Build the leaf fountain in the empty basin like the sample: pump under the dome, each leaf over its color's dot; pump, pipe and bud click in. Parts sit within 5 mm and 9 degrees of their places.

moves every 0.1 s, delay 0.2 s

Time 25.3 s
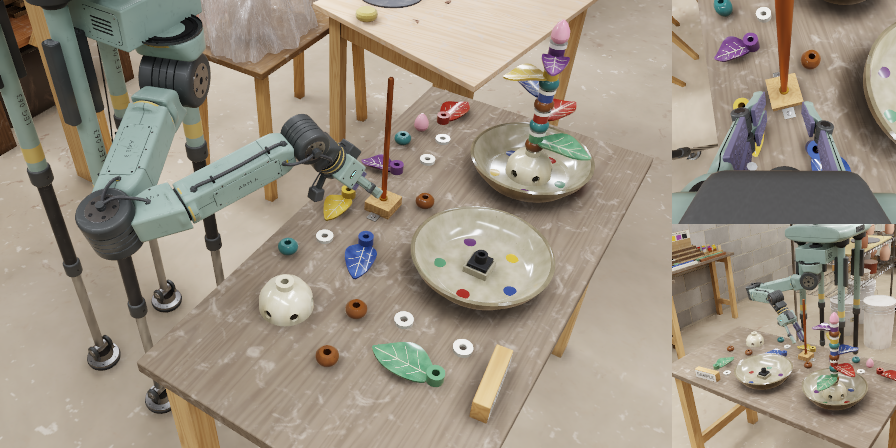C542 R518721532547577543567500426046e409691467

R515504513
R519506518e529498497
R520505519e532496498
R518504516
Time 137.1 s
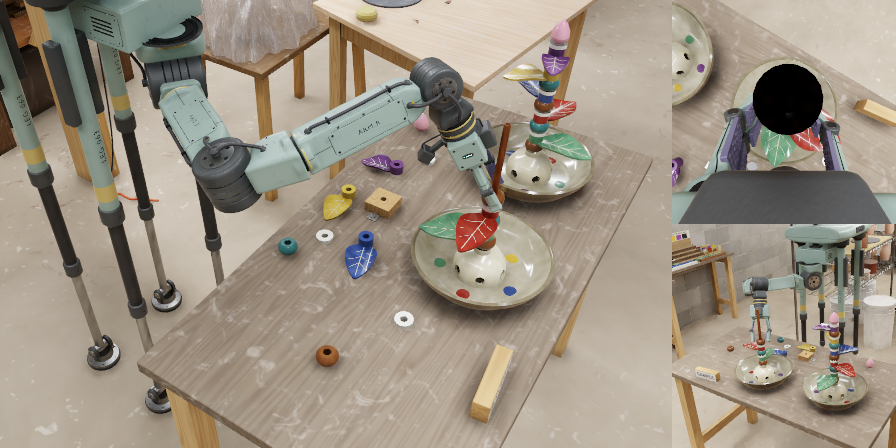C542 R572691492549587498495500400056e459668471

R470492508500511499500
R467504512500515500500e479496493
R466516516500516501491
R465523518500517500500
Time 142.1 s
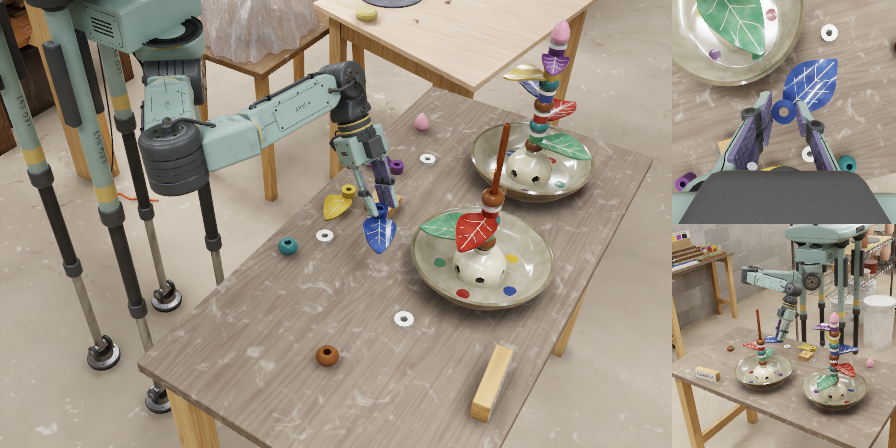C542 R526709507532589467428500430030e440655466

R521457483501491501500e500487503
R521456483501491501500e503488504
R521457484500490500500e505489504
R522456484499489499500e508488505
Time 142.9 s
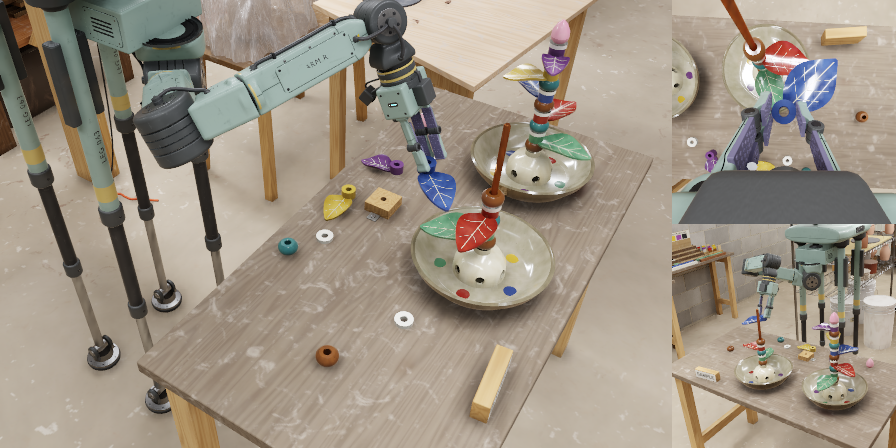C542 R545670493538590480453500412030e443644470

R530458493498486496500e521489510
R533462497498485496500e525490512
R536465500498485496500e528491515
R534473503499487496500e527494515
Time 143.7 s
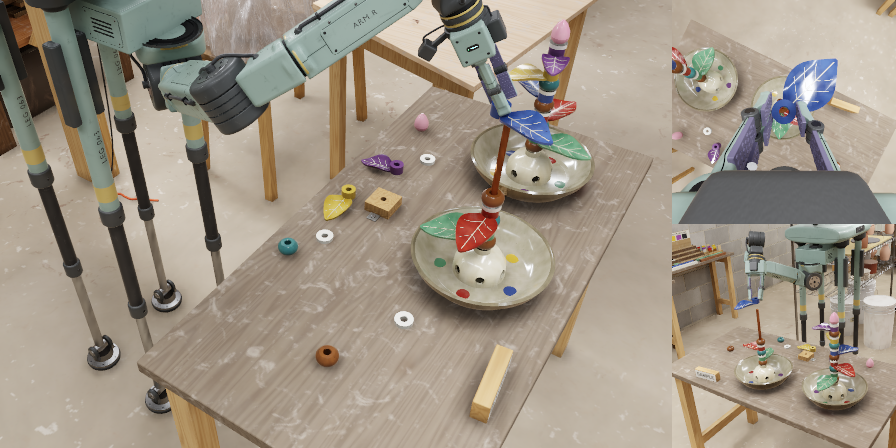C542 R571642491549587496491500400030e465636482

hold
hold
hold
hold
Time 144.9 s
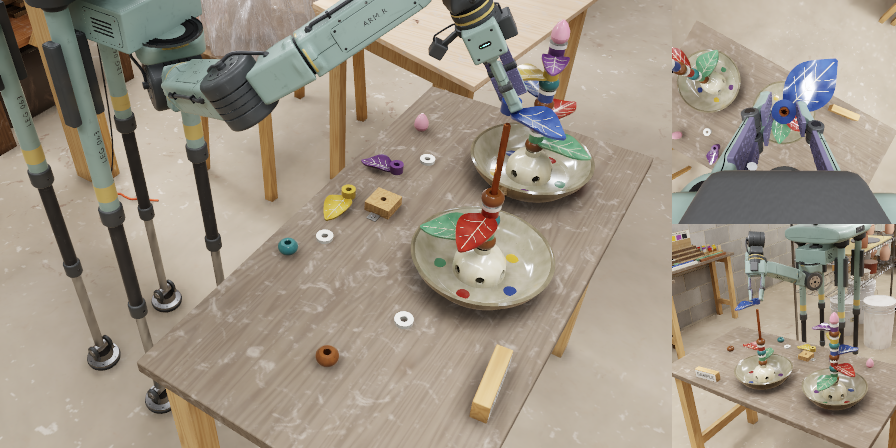C542 R573644492550587496492500400030e466638482

R500509500
R500508500
R500508500
R500509500
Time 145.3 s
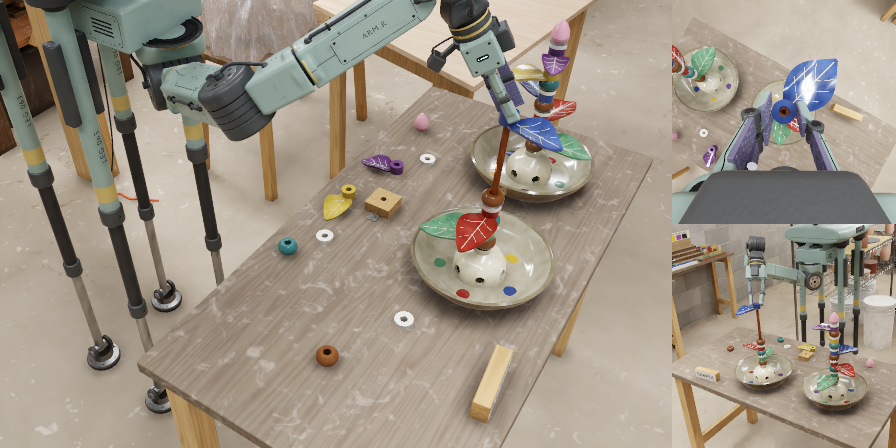C542 R573649492550587496492500400030e465640480

R500510500e495505496
R499512500e495504496
R499518500e495508494
R500524500e496513493
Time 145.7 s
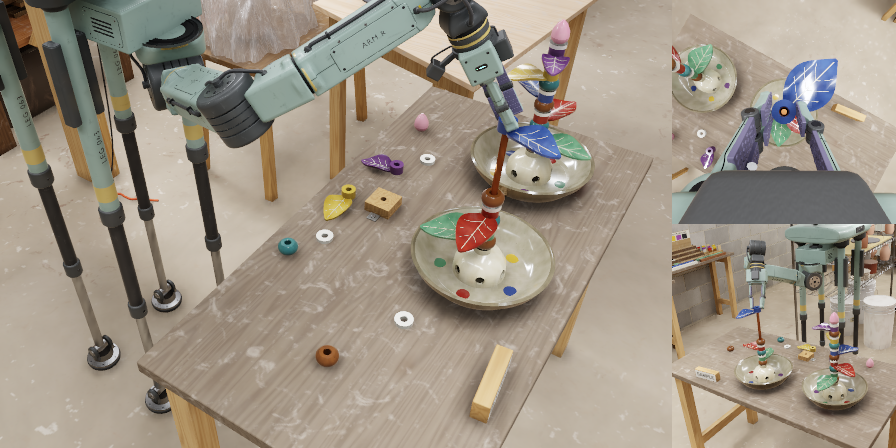C542 R573653492550587496492500400030e464642478

R500531500e495517492
R500536500500501500500e493519491
R500539500500502500500e493520491
R500538500e493519492
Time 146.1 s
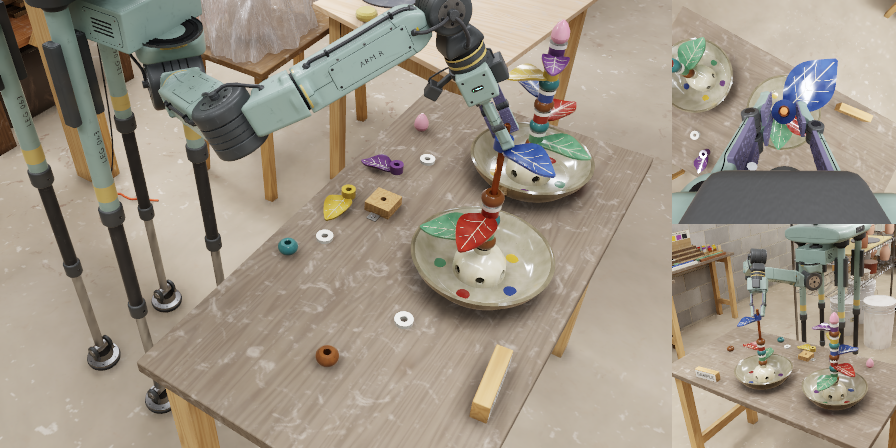C542 R573665492550587496492500400030e462649475

R500535500501501500500
R500528500
R500518500
R499510500
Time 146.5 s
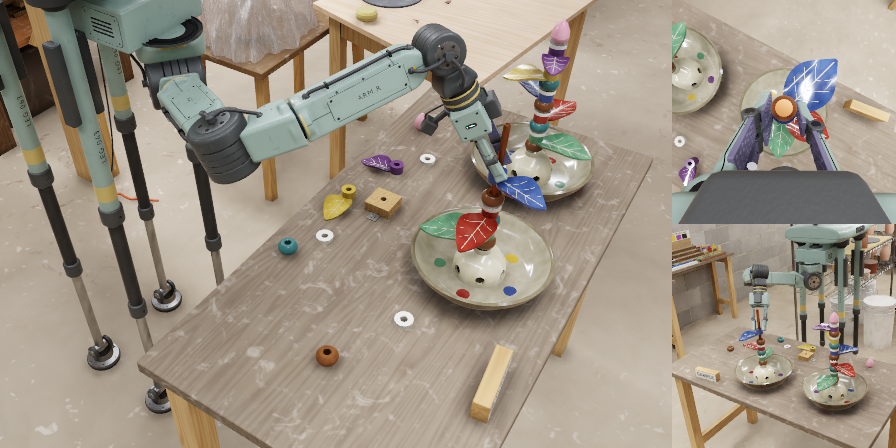C542 R573681492550587495490501401030e460657472

R499505500
hold
hold
R500500500499501500516
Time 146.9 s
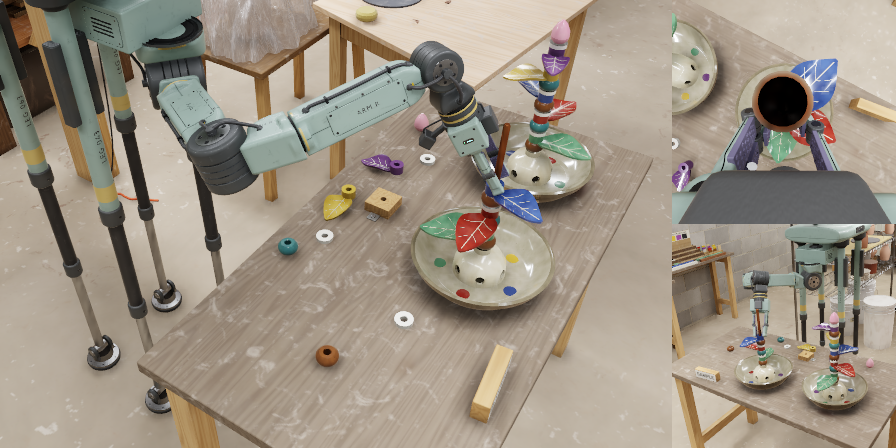C542 R573685492550587495490501401030e459659472

hold
R500500500500500500500
hold
R499499500
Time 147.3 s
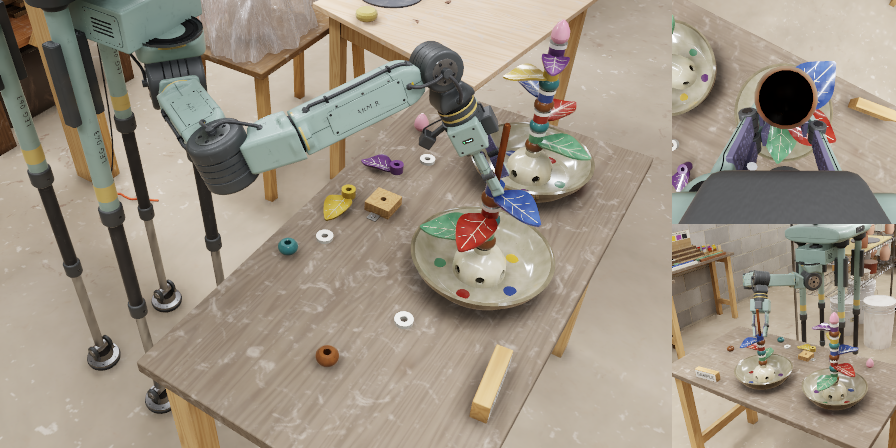C542 R573685492550586494489500401041e459659472

R493493501
R485487502500499500500
R476489505500494502500e482494494
R468496508500488503500e477498492
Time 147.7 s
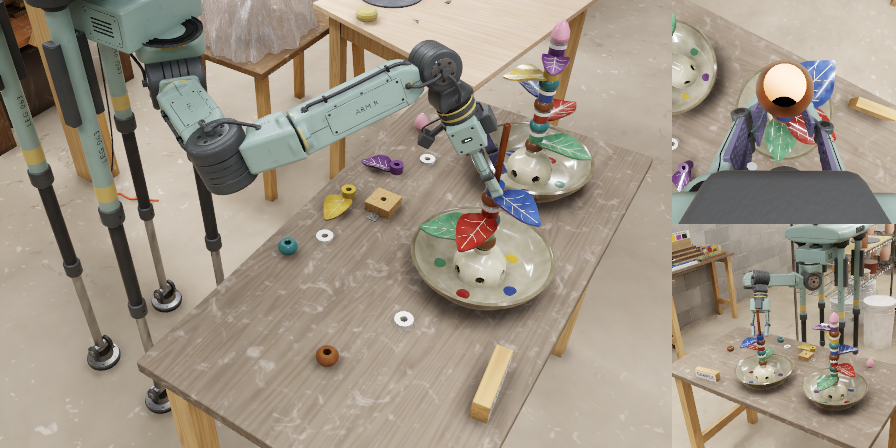C542 R571683492550586495489500401046e457658471

R463510511500485504500
R459523514500484504506
R459529515500483504500
R461529515500482504500e474521493
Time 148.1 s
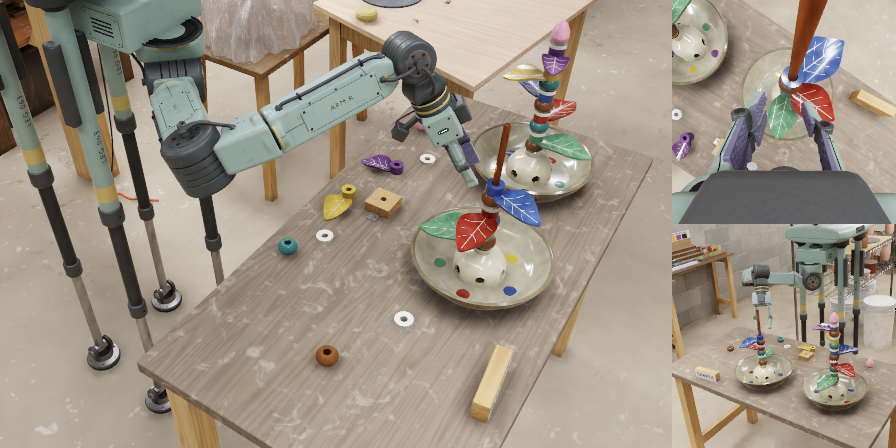C542 R556684496547588503507499400046e445662466

R462529515500482505500e473519494
R463528514499483505500e477519496
R463527514499482504500
R463527513499482504500
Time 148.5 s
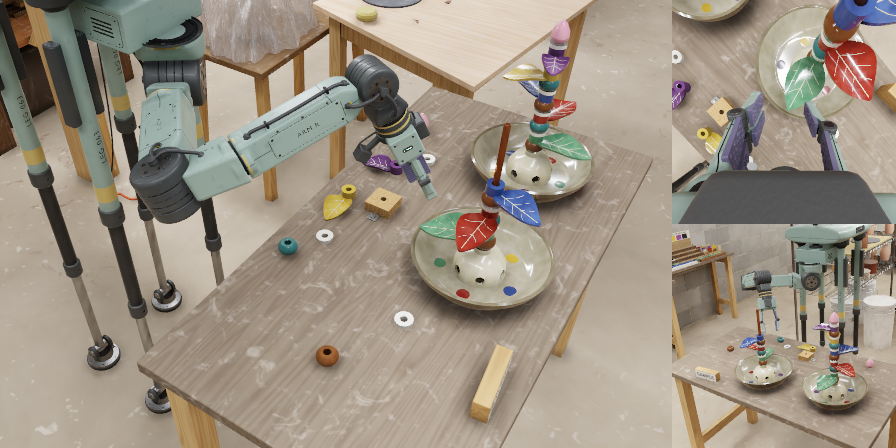C542 R539696503540591513533499405052e433671464

R463526513499482504500e478514500
R463526513498483504500e479513501
R463526513498483504500e477516501
R462528513498482504500e476517502
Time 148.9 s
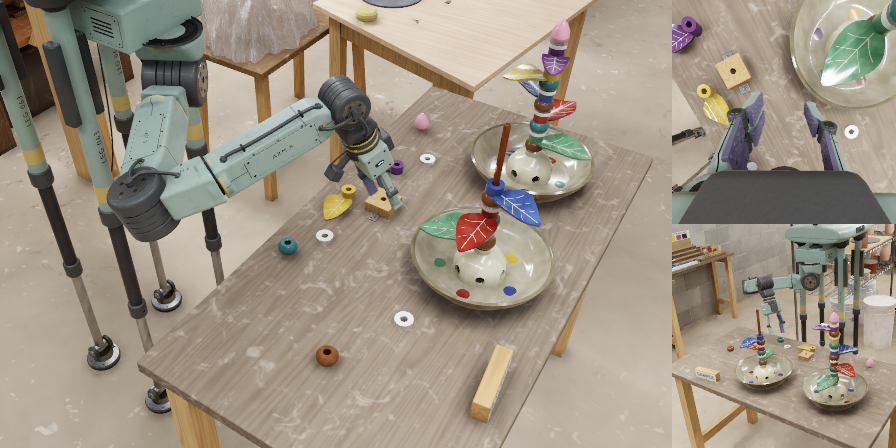C542 R523708508531593520557499418052e423679464

R462528512498483503500e476516504
R464527511498485503500
R471523509499487502500
R479518507499490501500
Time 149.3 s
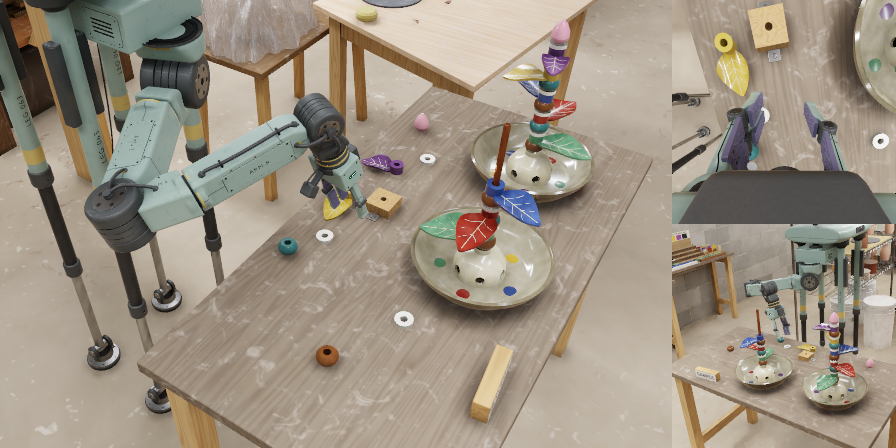C542 R506720514521595523576499435052e412687465

R486512504500494501500
R493506502500497501500
hold
R500501500
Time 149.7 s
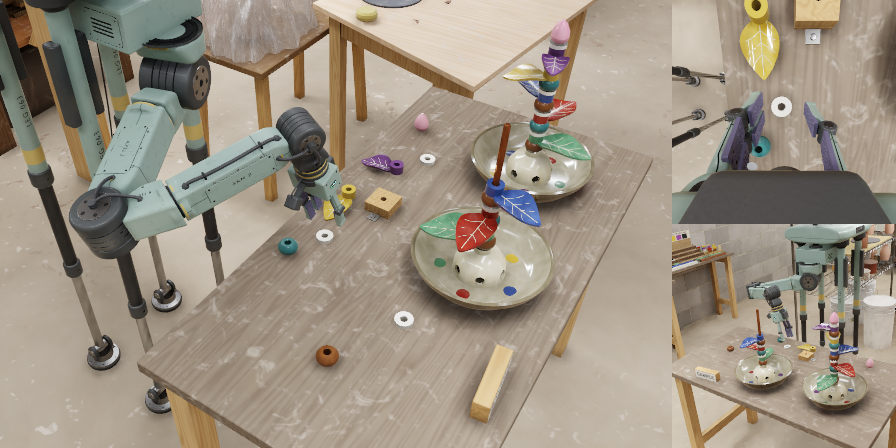C542 R497727517517595525584500445052e406691467

hold
hold
hold
R500507500
R500515500
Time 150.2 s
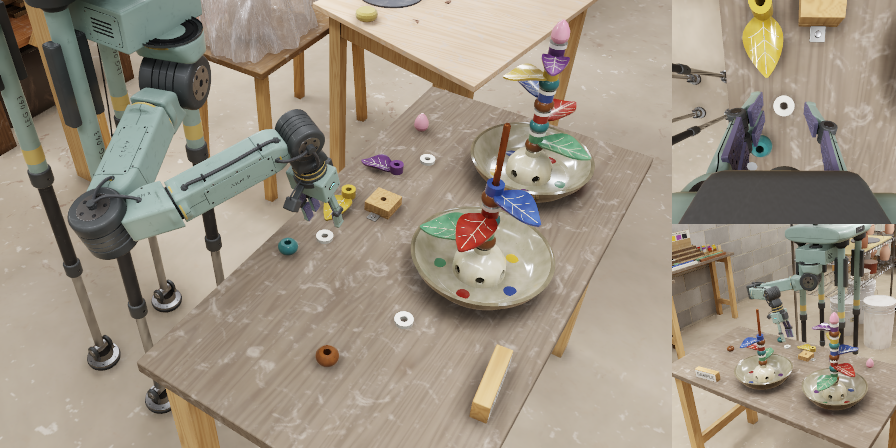C542 R497728517516595525584500446052e406691467

R500520500
R500520500e495508503
R500516500e496505502
R500511500
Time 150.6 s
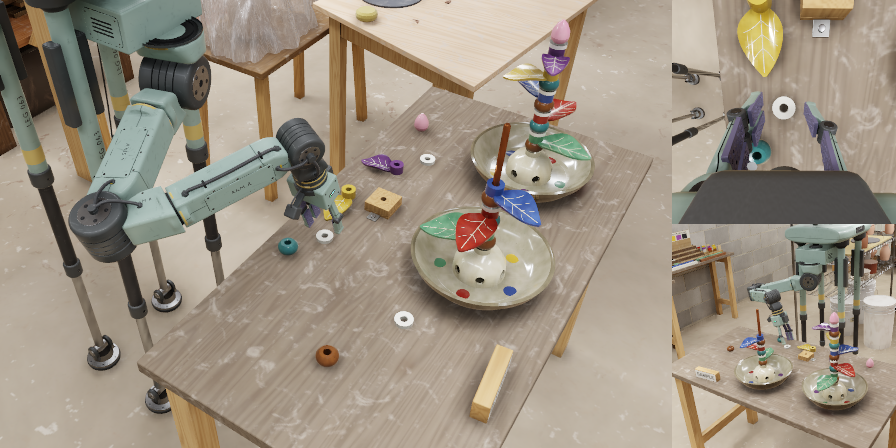C542 R497735517516595525584500446052e405695468

R500506500
hold
R500500500
R500500500500500500478
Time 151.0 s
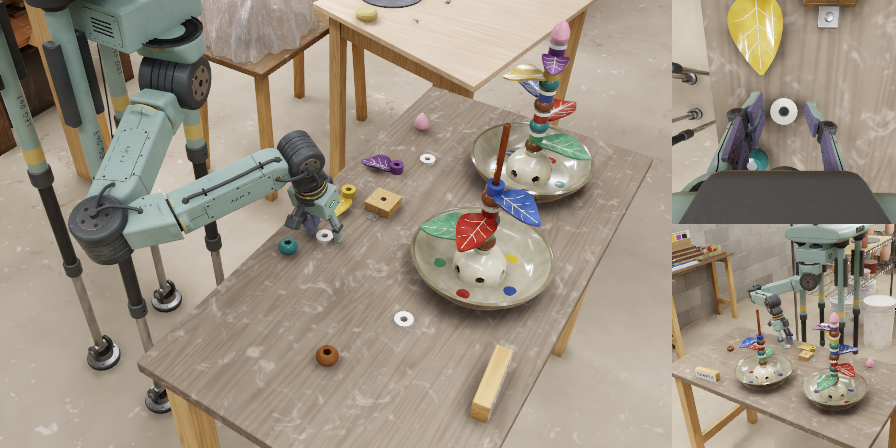C542 R497739517516595525584500446052e405696469

hold
hold
hold
hold
hold
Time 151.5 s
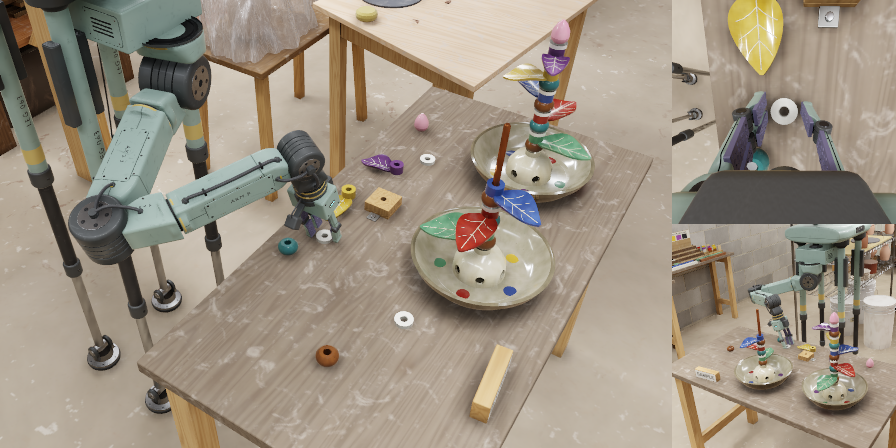C542 R497739517516595525584500446036e405696469

hold
hold
R502491499500502500500
R505480498500504500500
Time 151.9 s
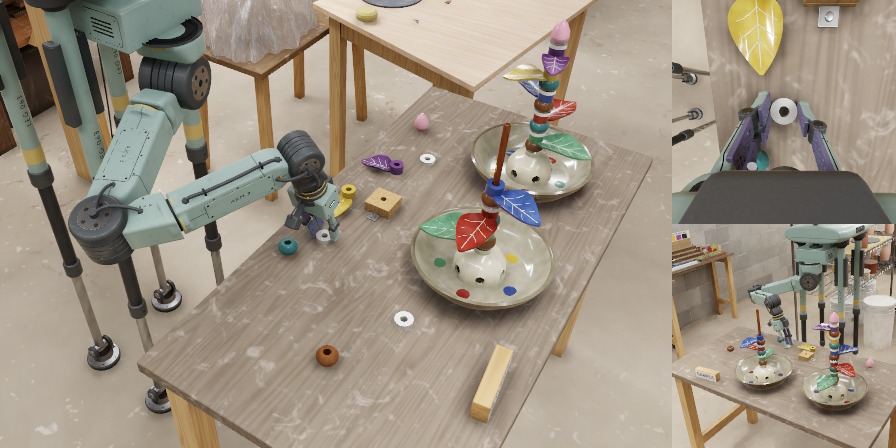C542 R497739517516595525584500446034e405696469

R512470496500506500500
R519463494501508499500
R524459492501509499500e523475492
R527457492501510499500e524471492
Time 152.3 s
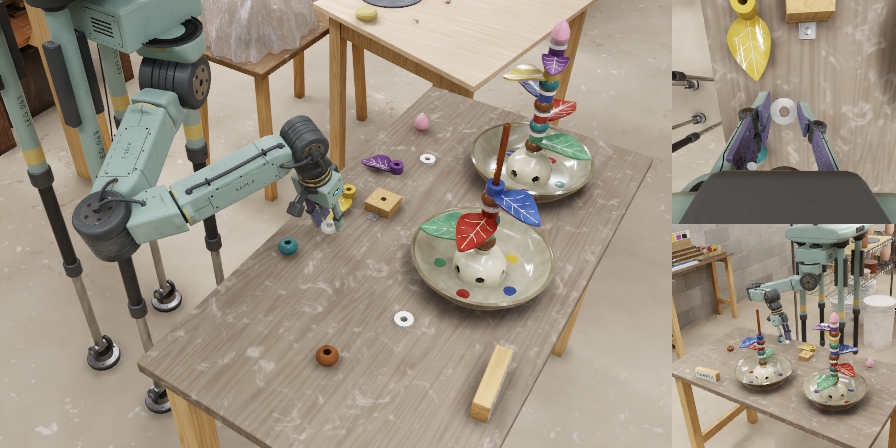C542 R502727515519595524579500438034e410690466

R527457492501510499500
R528458491500510499500
R528457491500511499500
R528458491500511500500
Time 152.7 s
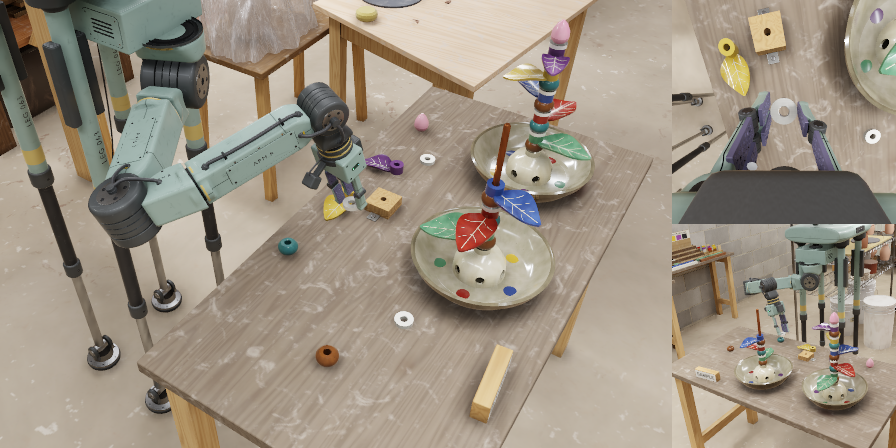C542 R514707511523595521568500427034e422678463

R527458491500511500500e524466502
R528458492500513499500e523465504
R528458492500514499500e523466506
R527458491500514500500e523467508
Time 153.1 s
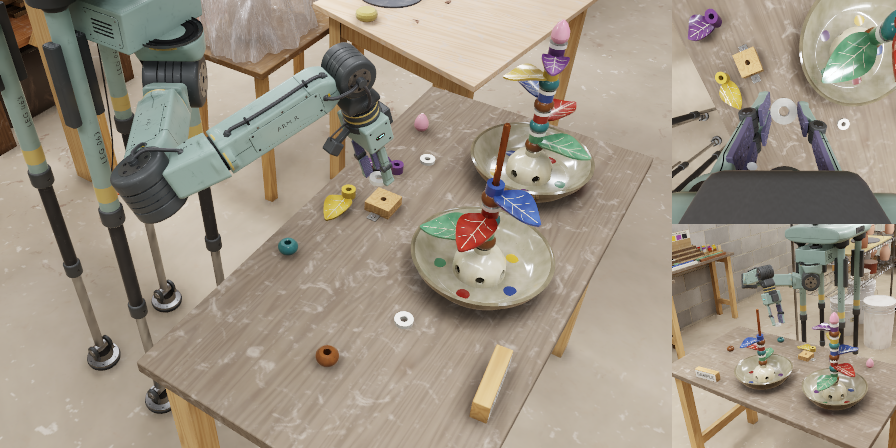C542 R526688507526595517554500416034e433663464

R528458491499515500500e523467510
R529458492499516500500e525467513
R530460491499515500500e525468515
R532463490500515499500e525470517
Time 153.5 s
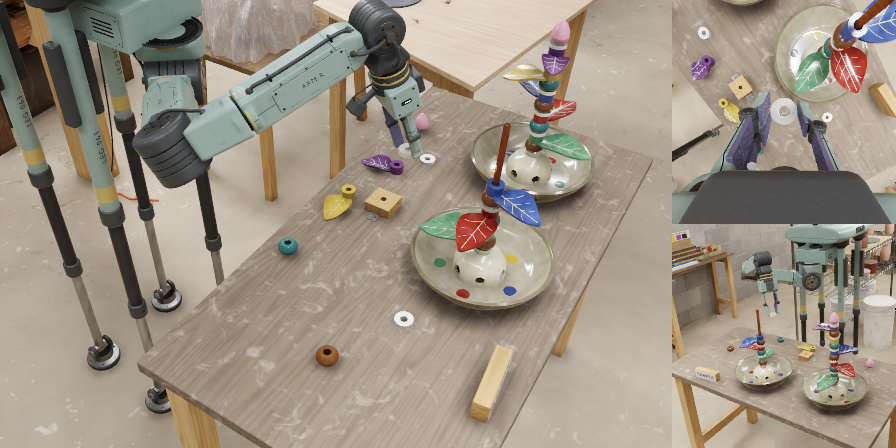C542 R539670503529595511534500406034e444648469

R534466490500514498500
R537466488500512497500
R540469487499511496500
R540473487499511496500
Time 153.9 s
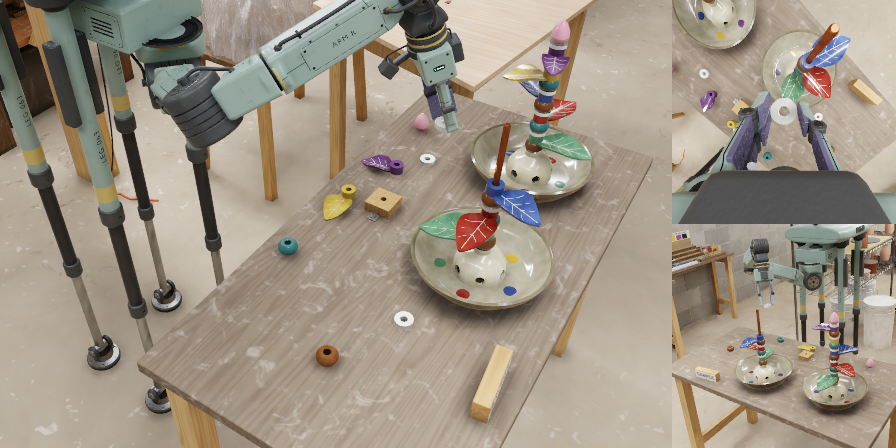C542 R554653499531595505514501401034e457637477

R536478487499509497500e527485524
R530484488499508498500e523486523
R522490491499506498500
R515494493499504499500
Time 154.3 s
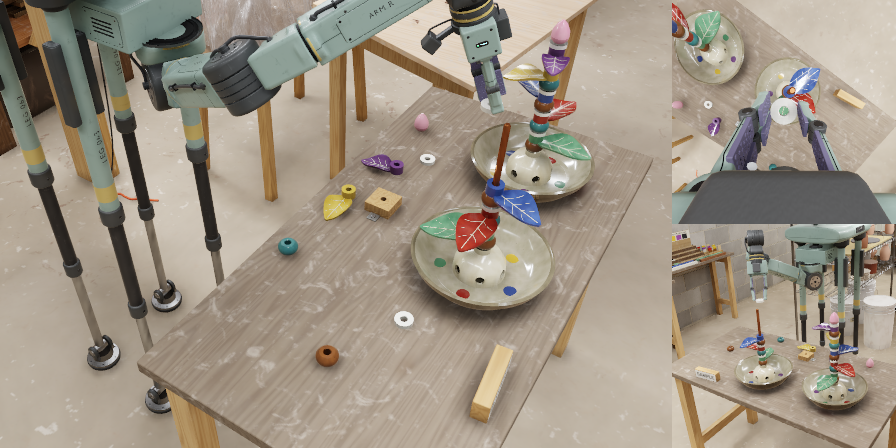C542 R569643493535594500499501400034e470630488

R507498496
hold
hold
hold
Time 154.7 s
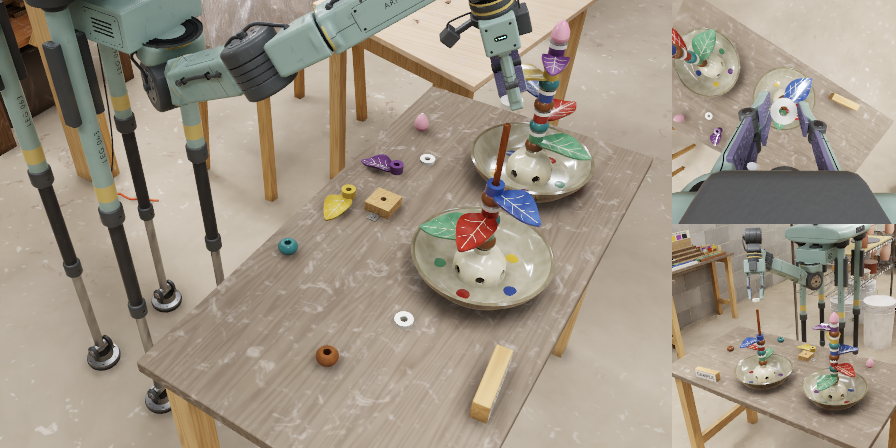C542 R574641492536593498496500400034e473629492

hold
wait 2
R500509500
R500517500
R500518499
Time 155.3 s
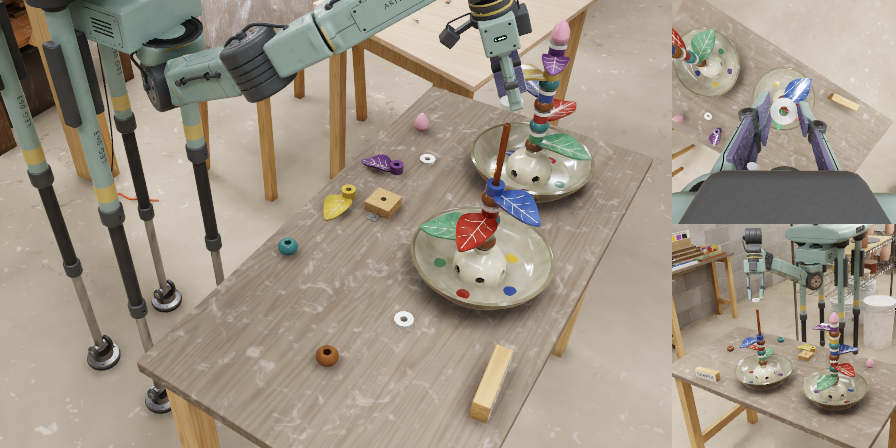C542 R573642492536593498496500400034e473630491

R500515500
R500511500
R500509500
R500508500
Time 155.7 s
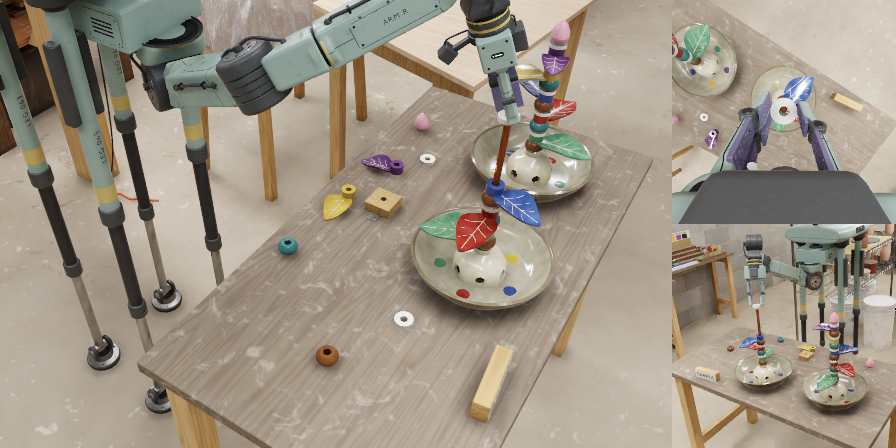C542 R573649492536593498496500400034e471634487

R500508500
R500510500
R500513500e495504495
R500519500500500499500
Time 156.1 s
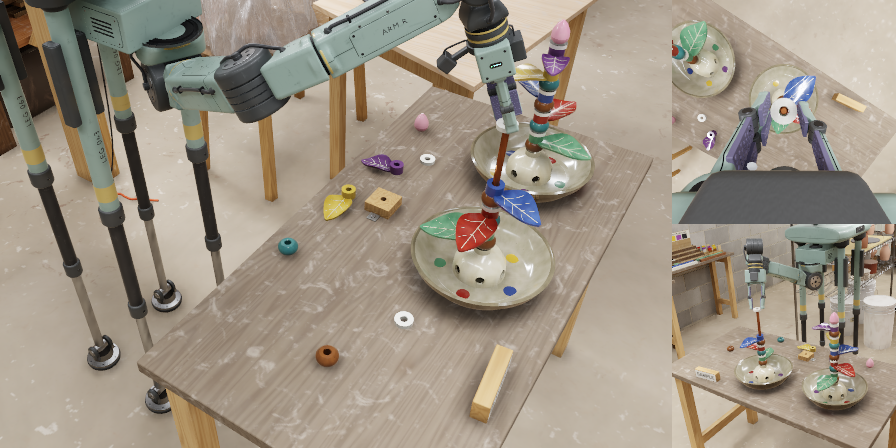C542 R573653492536593498496500400034e471636485

R500527500500500497500
R499536499500500494500
R498541499500500491500e475526476
R498537500500500491500e479522481
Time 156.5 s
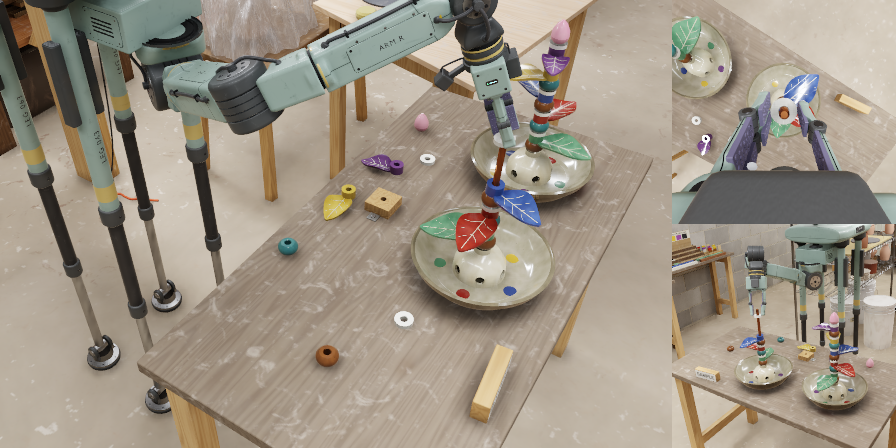C542 R574663492539592498496499400034e466643479

R499532501500500494500e483521486
R500523500e493514493
R500513500
R500506500
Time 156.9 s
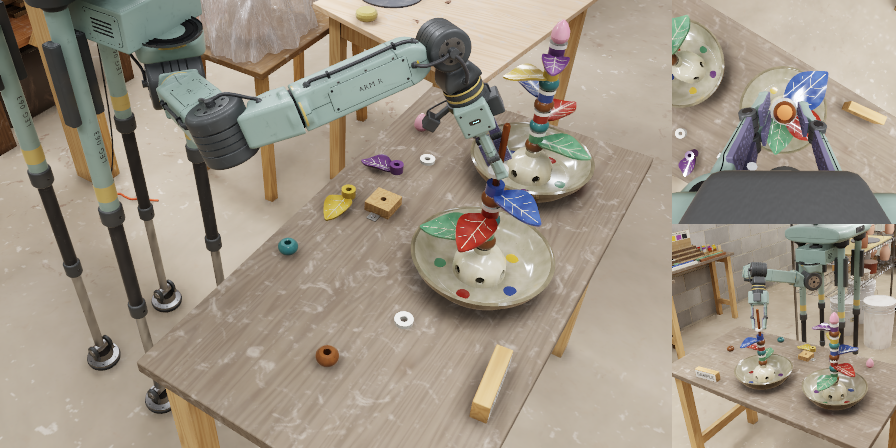C542 R573679492548587497495500400034e459651473

hold
R500500500
hold
hold
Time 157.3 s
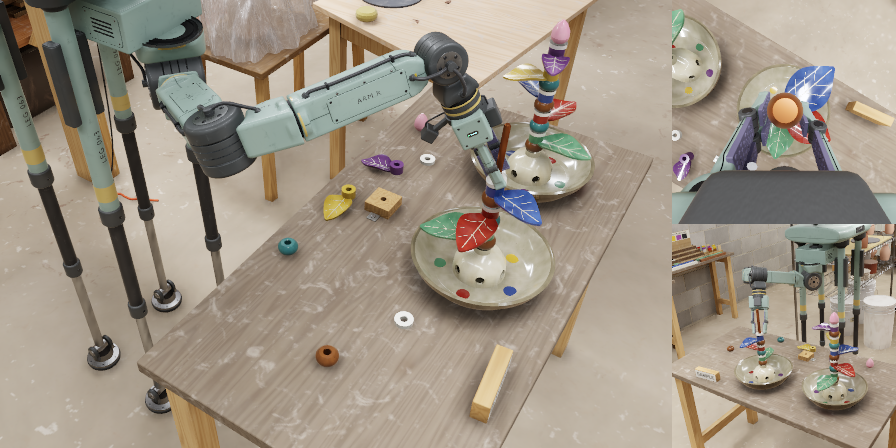C542 R573681492548588498495500400034e459652473

R500500500500500500516
hold
hold
hold
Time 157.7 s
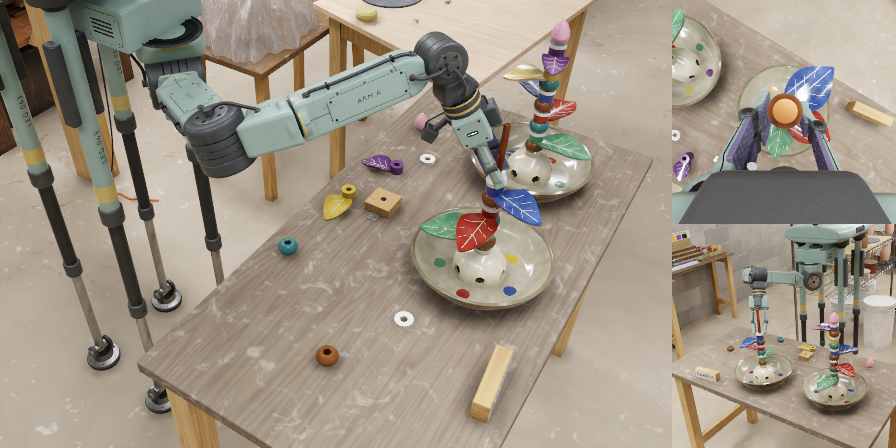C542 R573681492548588497495500400036e459652473

hold
hold
R496496500
R490490500
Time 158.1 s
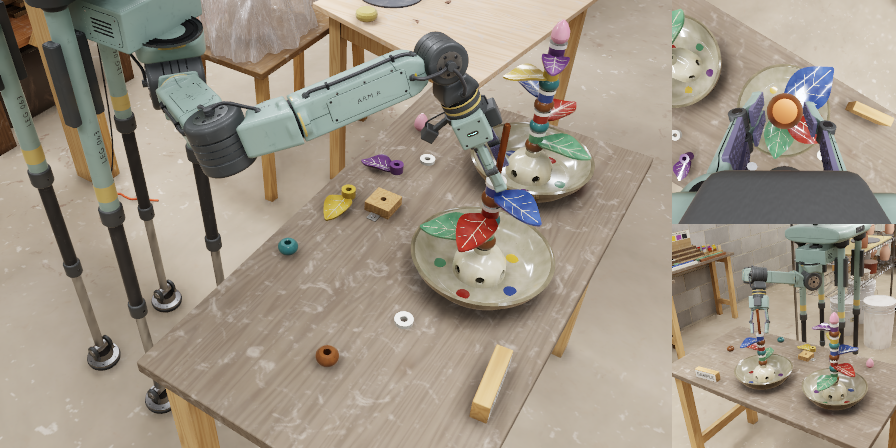C542 R573681492548588498495500400050e459652473

R479488502500497499500
R467494504500492500500e471502489
R460505505501488500500e463510486
R457516506501486500500e459520485
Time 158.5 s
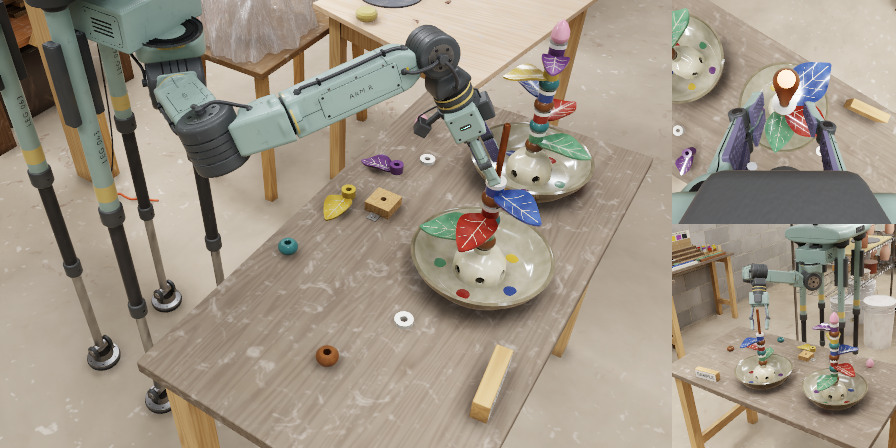C542 R566677492549587499499499400050e451651470

R457523506500486500508e460526487
R458526507500486500500e461527490
R457527508501485500500e461528493
R457527508501485500500
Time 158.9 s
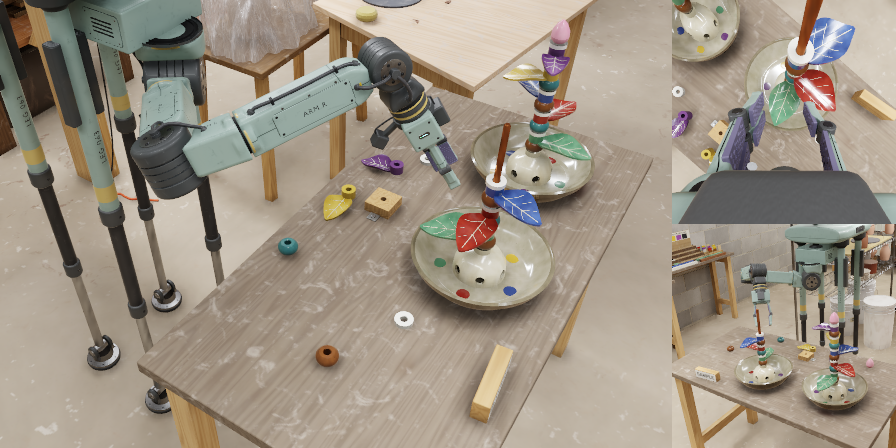C542 R547685495549587509519499402054e433661464

R457528507501485500500
R458527507501485500500
R458526507501485500500e462529505
R457526508501484500500e462528508
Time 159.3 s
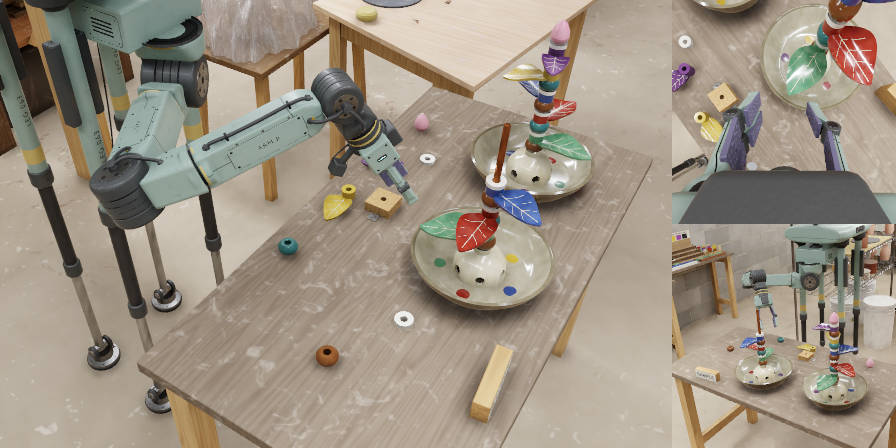C542 R528696498547586520540499408058e415676464

R456526508501484501500e463528510
R457525507500484501500e466525512
R456527507499483502500e467523514
R456527507498483503500e470519515
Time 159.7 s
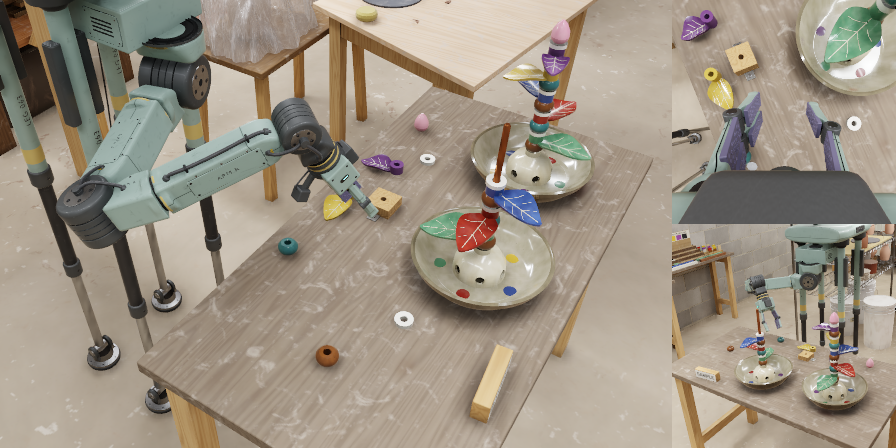C542 R509708502542585531560499420058e398688468

R458526507498485504500e472513514
R458527506498487504500
R464523505498489503500
R471517504500491501500
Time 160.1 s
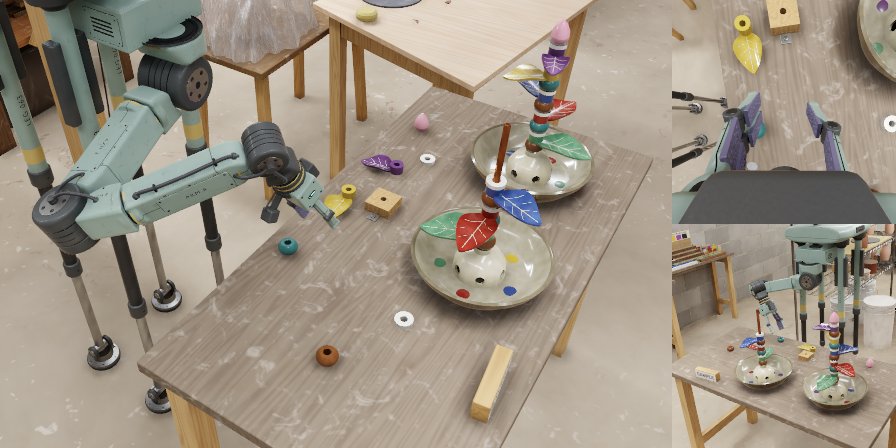C542 R490719505531588537577499436058e384696476

R480512503501494500500
R489507501
R495503500500499501500
R498501500
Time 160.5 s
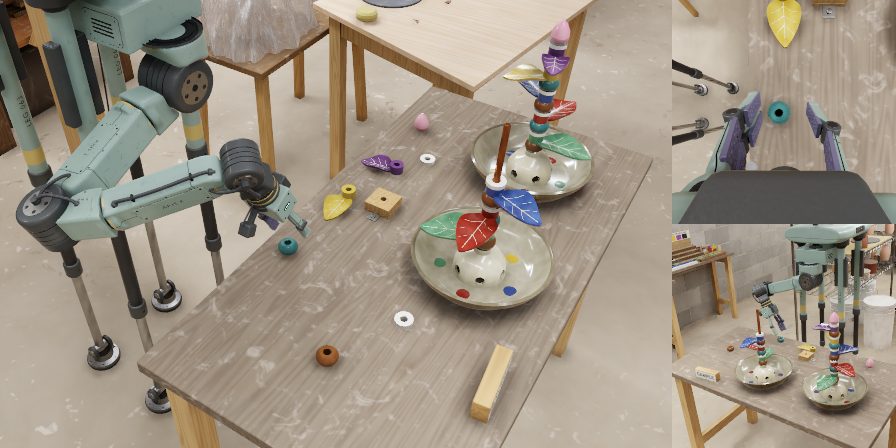C542 R479726506526588540584499445058e377701482

hold
hold
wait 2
R500507500
R500515501
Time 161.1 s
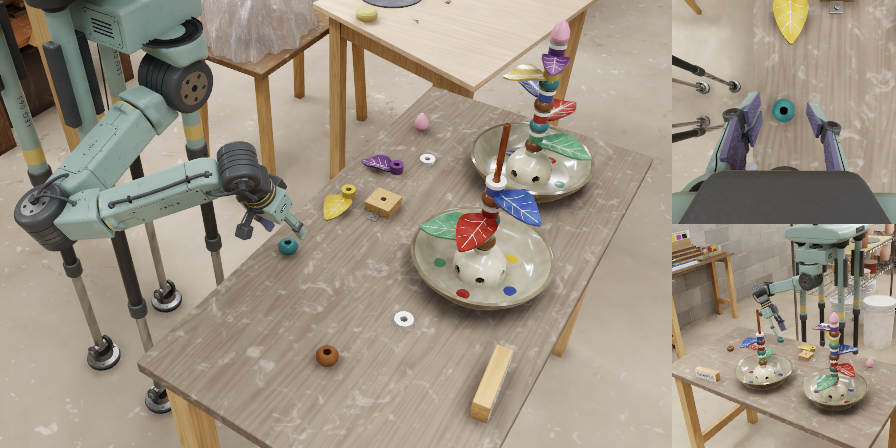C542 R478727506526588540584500446058e377701482

R501521501e496508506
R500521500
R500517500
R500512500
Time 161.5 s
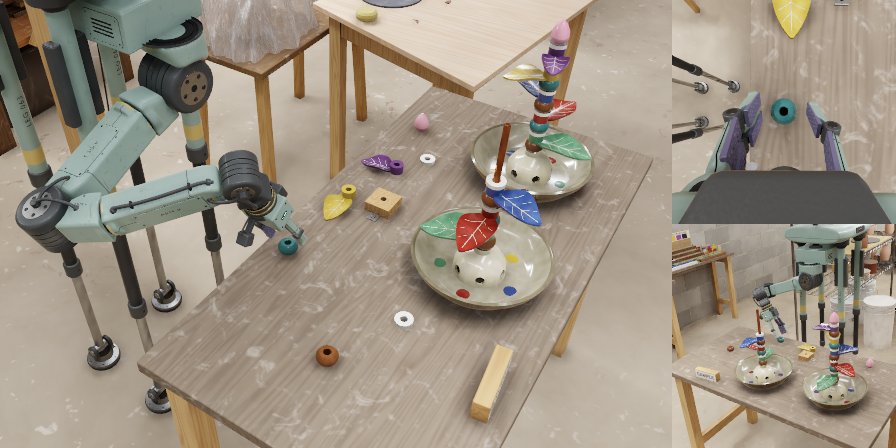C542 R479734506526588540584500446058e375704484

R500506500
hold
hold
R500500500500500500477
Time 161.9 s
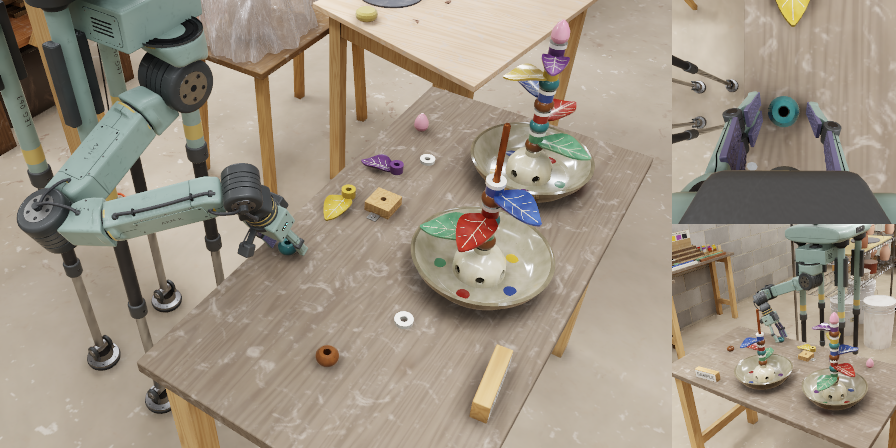C542 R478738506526588540584500446058e375706485

hold
hold
hold
hold
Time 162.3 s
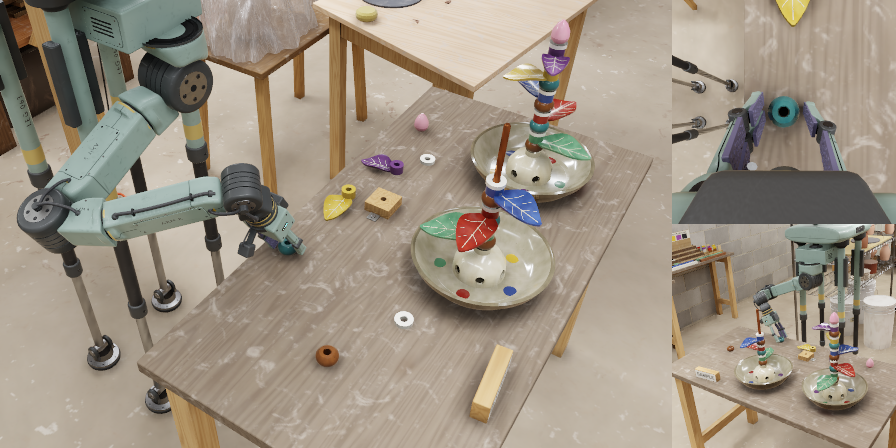C542 R478738506526588540584500446042e375706485

hold
hold
hold
R502490499499502501500
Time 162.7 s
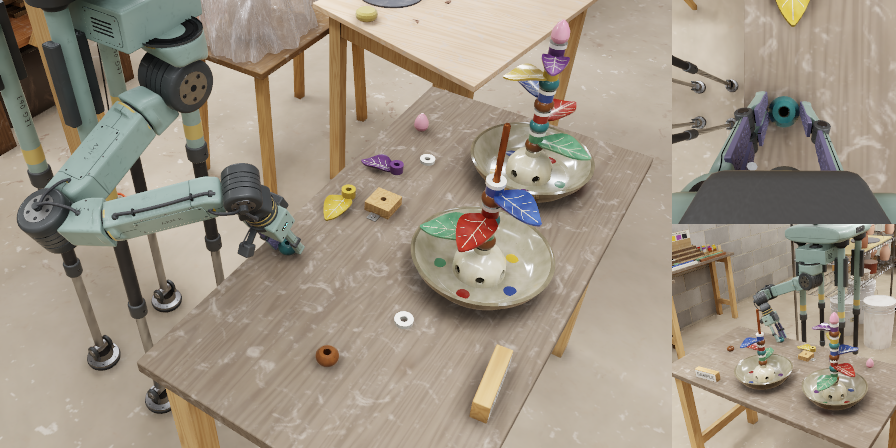C542 R478738506526588540584500446041e375706485

R506478499498504502500
R516469498497505502500
R526465496497506502500e530471472
R534462496498507501500
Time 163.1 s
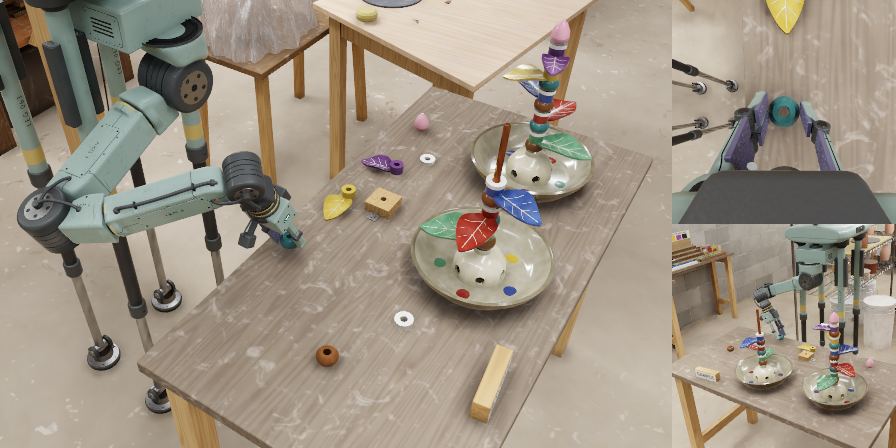C542 R482730506526590536581500442040e380701480

R537460495498507501500
R538460495499506500500
R539460495499505500500e539468482
R537461494500505500500e537468487
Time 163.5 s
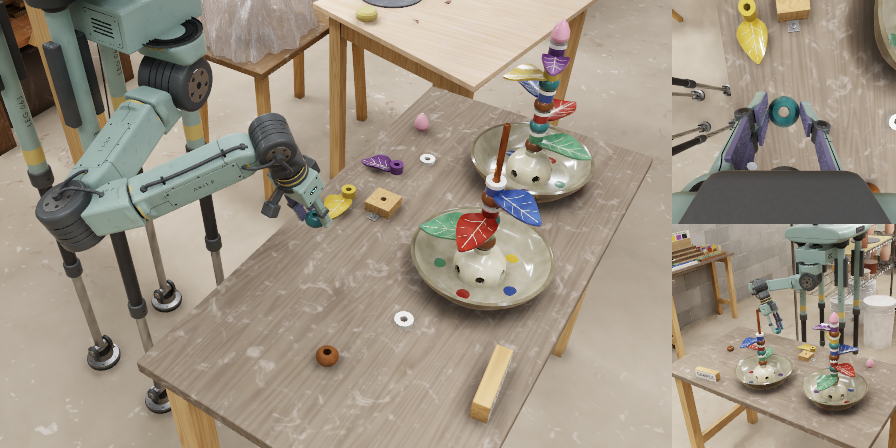C542 R497712504526592530575500434040e398686468

R536461494500506499500e537470492
R537460494500506499500e537470494
R537461494500506499500e536471497
R537461494501505499500e536471500
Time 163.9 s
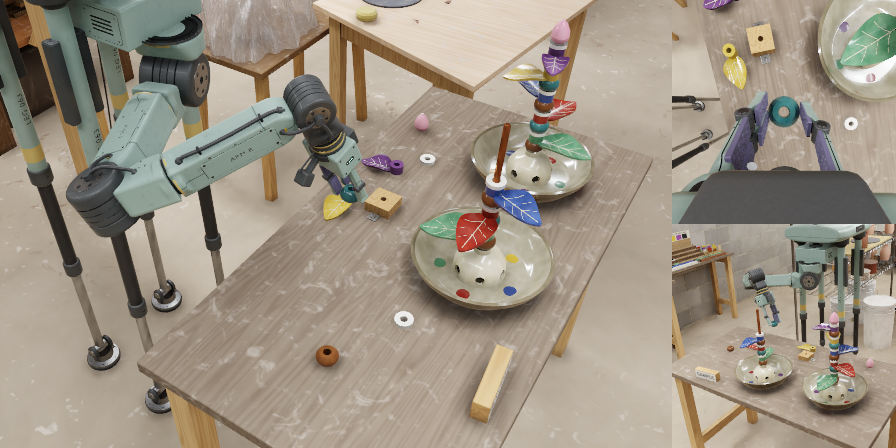C542 R514694501528592528569500428040e415672464

R537460495501505498500e533472502
R537460495500506498500e532474504
R538461495500506498500e533473507
R539461494501506498500e532475509
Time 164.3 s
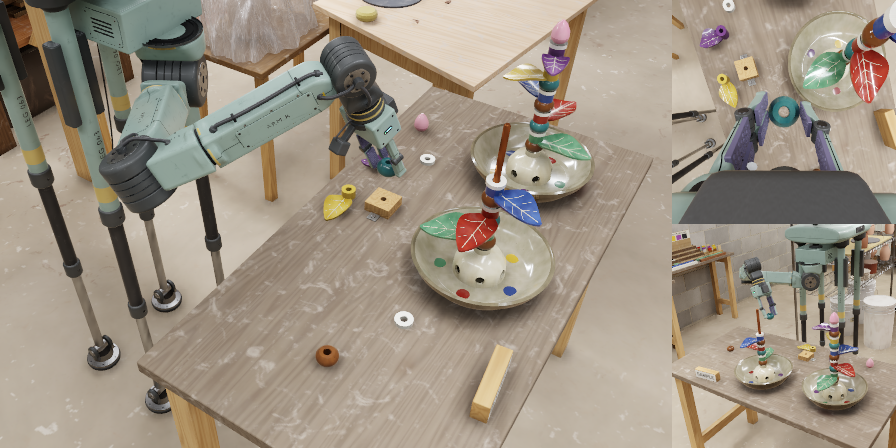C542 R530677499532591527563500423040e431659465

R538462494501506497500e532476511
R539462494501506497500e534475514
R540464495501506497500e533477516
R541466494501507496500e533479518
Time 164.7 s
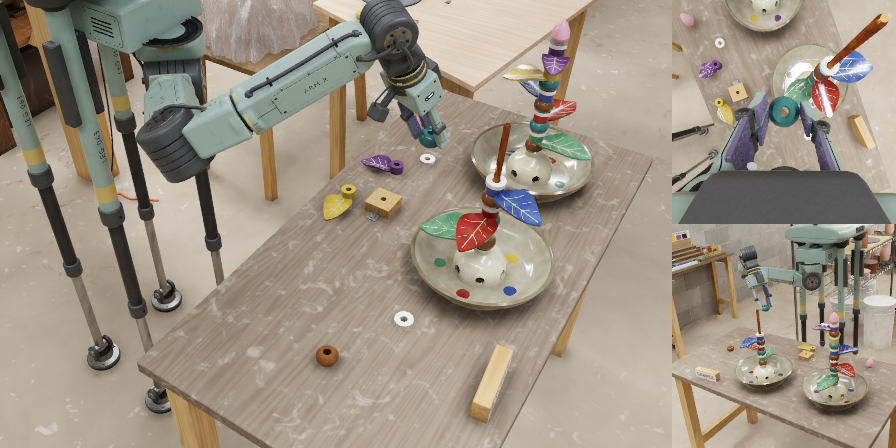C542 R548659496536590526557501418040e447647470

R541468493501507496500e534480521
R538474492501506497500e532483522
R534482492500505498500e529486521
R525492493
